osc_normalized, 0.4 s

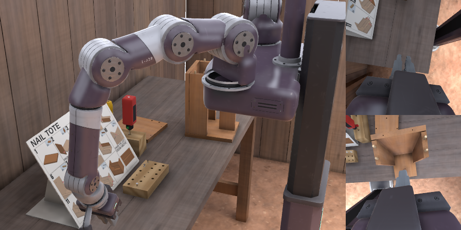R 240 -472 1075, 43 1 -90, 9 -100 3, 0. L 314 367 890, 1 -52 -86, -100 0 -1, 13. Base. Camera -205 1259 1663, 33 -85 -42, -93 -36 0

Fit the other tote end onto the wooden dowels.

[0.554, 0.042, -0.006, -0.398, 0.003, 0.286, 1.00, -0.001, 0.008, -0.003, 0.000, 0.000, 0.000, 0.73, 0.000, 0.000, 0.000]
